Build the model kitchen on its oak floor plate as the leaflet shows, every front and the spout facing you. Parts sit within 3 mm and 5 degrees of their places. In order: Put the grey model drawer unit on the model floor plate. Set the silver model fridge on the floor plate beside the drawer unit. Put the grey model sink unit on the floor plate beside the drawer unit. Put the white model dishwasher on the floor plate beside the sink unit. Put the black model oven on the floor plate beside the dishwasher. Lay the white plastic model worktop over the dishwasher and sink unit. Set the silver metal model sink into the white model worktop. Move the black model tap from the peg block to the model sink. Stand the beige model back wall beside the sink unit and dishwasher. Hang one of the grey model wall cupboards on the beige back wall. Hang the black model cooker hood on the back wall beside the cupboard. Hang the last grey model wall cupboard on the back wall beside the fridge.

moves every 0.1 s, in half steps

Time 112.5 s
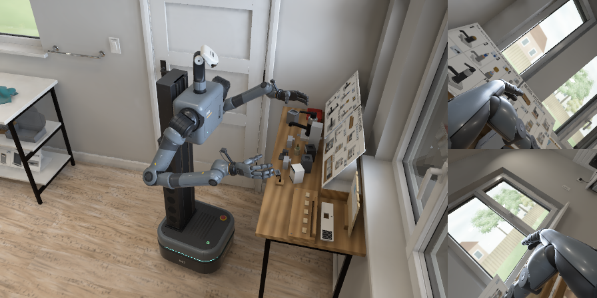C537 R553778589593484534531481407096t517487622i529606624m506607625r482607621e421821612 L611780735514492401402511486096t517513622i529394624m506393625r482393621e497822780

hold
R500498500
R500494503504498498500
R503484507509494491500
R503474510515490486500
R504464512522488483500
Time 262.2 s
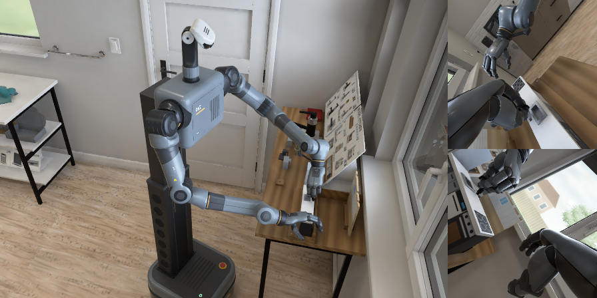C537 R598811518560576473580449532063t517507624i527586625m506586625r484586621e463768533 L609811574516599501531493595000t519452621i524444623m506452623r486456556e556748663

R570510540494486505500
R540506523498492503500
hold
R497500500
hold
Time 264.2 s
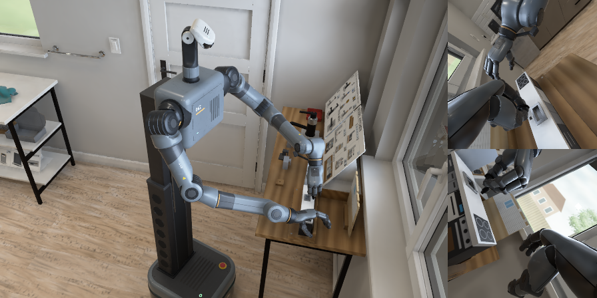C537 R605813522559576475579451536063t517507624i527586625m506586625r484586621e474765532 L609810575517598509512489599000t519452621i524444623m506452623r486456556e554749665

L498500503506478499500
L499500502504478498500
L499500502504478498500
L499498502505478496500
L497500500507480497500
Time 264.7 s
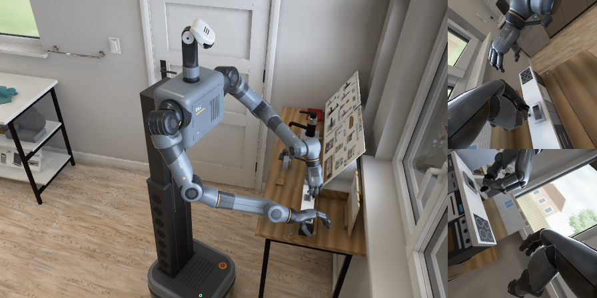C537 R605813522559576475579451536063t517507624i527586625m506586625r484586621e474765532 L609809576516597517491484598000t519452621i524444623m506452623r486456556e551752664

L499500502506482499500
L499500502503488500500
hold
L500500500
hold
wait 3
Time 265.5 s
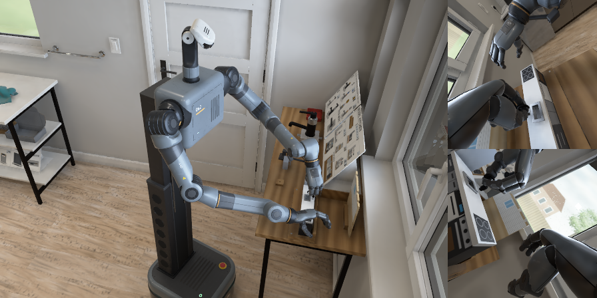C537 R605813522559576475579451536063t517507624i527586625m506586625r484586621e474765532 L608810577515597521483482597000t519452621i524444623m506452623r486456556e550753664

L500502500498500503500
L503504500498500506500
L503504500498500506500
L503504500499500504500
L500504500
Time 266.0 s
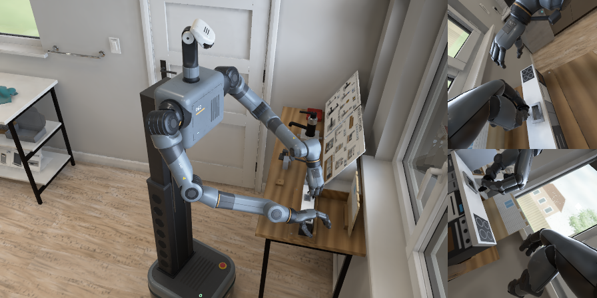C537 R605813522559576475579451536063t517507624i527586625m506586625r484586621e474765532 L609811576511597520483482597000t519452621i524444623m506452623r486456556e551752663

L498504499
hold
L499502502
L497502500
hold
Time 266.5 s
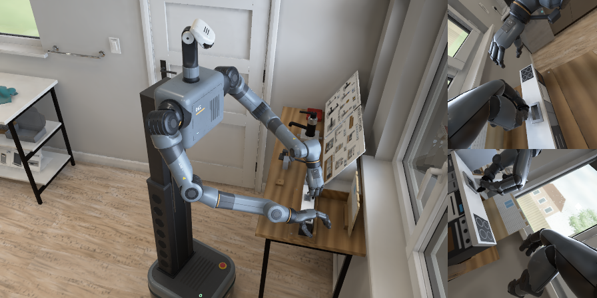C537 R605813522559576475579451536063t517507624i527586625m506586625r484586621e474765532 L609811576511597520484482597000t519452621i524444623m506452623r486456556e551753663

L497500498
L497500498
L495502497
hold
hold
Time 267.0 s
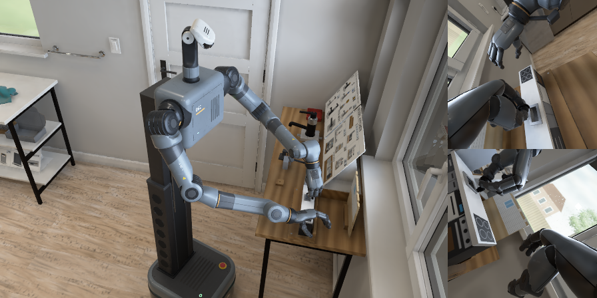C537 R605813522559576475579451536063t517507624i527586625m506586625r484586621e474765532 L608812576511597520484482597000t519452621i524444623m506452623r486456556e550753662

hold
L502498501497500505500
L505498503492500511500
L507500505490500517500
L508502506489500519500t499497500i500502500m500501499r500501500
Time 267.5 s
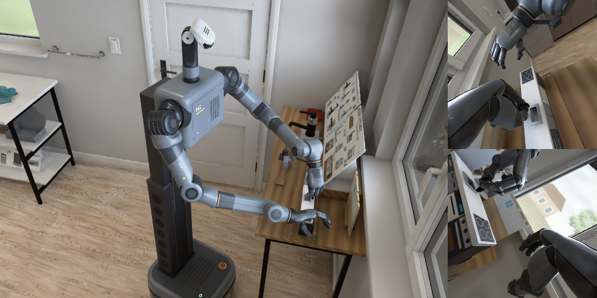C537 R605813522559576475579451536063t517507624i527586625m506586625r484586621e474765532 L608812576504599515485485598000t519452621i524443624m506452623r486456556e551752662

L510502507488500521500t499495498i500503499m500502498
L508502506488500521500t500493497i500504498m500503498
L508500503488500516500t500492497i500506498m500504498
L506500502492500511500t500496498i500503499m500503499
L503500502497500508500
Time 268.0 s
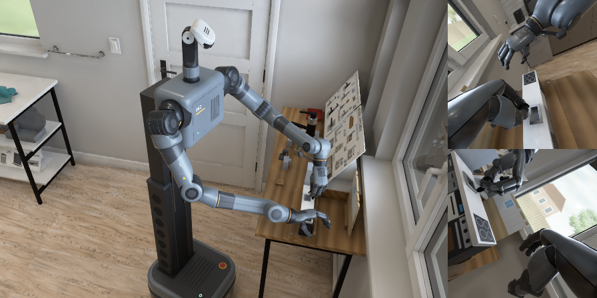C537 R606813522559576475579451536063t517507624i527586625m506586625r484586621e474765532 L610812577489599506487493599000t519451621i524443623m506452623r486457556e553751661

L500500503499500504500
L500500500499500502500
hold
hold
hold
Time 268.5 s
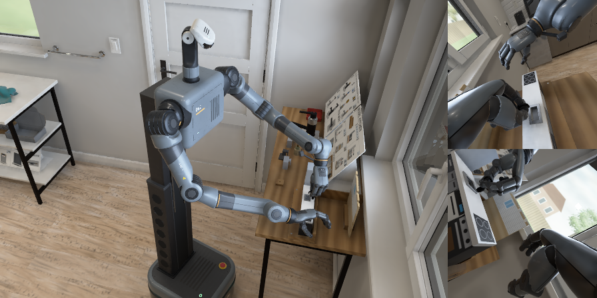C537 R605813522559576475579451536063t517507624i527586625m506586625r484586621e474765532 L610812577486599505487494599000t519451621i524443623m506453623r486457556e554751661

L500500500
L500502500499500502500
hold
L502502501
L502502501
